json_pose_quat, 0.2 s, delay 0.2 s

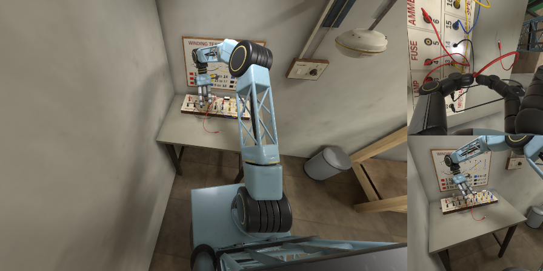R 791 82 146, -41 -11 -91, -91 18 39, 2, tips 0 -15 159, 30 127 155, 0 11 161, -30 106 170. Base. Camera 15 196 787, 58 -7 -81, -12 -99 0
{"arm": {"position": [0.791, 0.082, 0.146], "rotation": [0.196, 0.635, -0.742, -0.093], "gripper": 0.002, "thumb": [0.000, -0.015, 0.159], "index": [0.030, 0.127, 0.155], "middle": [0.000, 0.011, 0.161], "ring": [-0.030, 0.106, 0.170]}, "base": [0.000, 0.000, 0.000]}

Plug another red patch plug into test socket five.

{"arm": {"position": [0.836, 0.025, 0.136], "rotation": [0.181, 0.785, -0.589, 0.059], "gripper": 0.000, "thumb": [0.000, 0.000, 0.149], "index": [0.030, 0.126, 0.155], "middle": [0.000, -0.011, 0.145], "ring": [-0.030, 0.124, 0.157]}, "base": [0.000, 0.000, 0.001]}
